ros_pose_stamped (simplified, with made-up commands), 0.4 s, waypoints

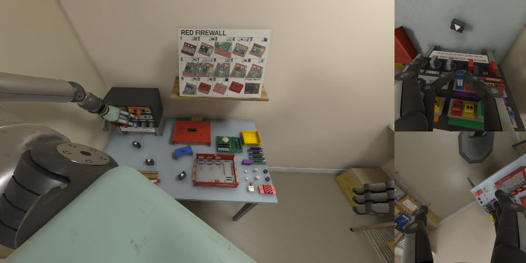R 383 -270 1329, 0 0 -100, 0 100 0, 126, tips 0 -75 145, 23 74 147, 0 74 147, -23 74 147. L 356 717 1063, 39 11 -91, -48 87 -10, 10, tips 0 15 145, 23 -78 145, 0 -14 146, -23 -78 145. Base. Camera 117 45 1655, 54 36 -76, 56 -83 0
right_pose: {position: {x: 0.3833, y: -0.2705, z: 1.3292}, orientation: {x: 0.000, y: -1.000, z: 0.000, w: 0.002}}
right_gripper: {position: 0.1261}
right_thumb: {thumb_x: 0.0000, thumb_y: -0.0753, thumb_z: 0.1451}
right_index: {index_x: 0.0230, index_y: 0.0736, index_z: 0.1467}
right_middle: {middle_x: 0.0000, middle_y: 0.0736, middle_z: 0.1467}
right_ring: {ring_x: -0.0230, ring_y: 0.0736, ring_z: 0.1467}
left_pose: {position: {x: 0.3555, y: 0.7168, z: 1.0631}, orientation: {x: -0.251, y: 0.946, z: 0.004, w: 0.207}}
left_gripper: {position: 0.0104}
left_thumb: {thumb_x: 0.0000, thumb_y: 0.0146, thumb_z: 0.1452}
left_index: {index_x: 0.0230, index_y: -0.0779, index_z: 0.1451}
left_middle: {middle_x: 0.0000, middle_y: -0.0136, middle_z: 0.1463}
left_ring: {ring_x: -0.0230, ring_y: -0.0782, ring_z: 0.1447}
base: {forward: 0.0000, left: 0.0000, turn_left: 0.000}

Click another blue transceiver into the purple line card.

right_pose: {position: {x: 0.3837, y: -0.2702, z: 1.3292}, orientation: {x: 0.000, y: -1.000, z: 0.000, w: 0.002}}
left_pose: {position: {x: 0.3614, y: 0.7198, z: 1.0627}, orientation: {x: -0.246, y: 0.946, z: 0.004, w: 0.211}}
left_gripper: {position: 0.0000}
left_thumb: {thumb_x: 0.0000, thumb_y: 0.0070, thumb_z: 0.1422}
left_index: {index_x: 0.0230, index_y: -0.0775, index_z: 0.1453}
left_middle: {middle_x: 0.0000, middle_y: -0.0027, middle_z: 0.1424}
left_ring: {ring_x: -0.0230, ring_y: -0.0779, ring_z: 0.1448}
base: {forward: -0.0001, left: 0.0000, turn_left: 0.000}
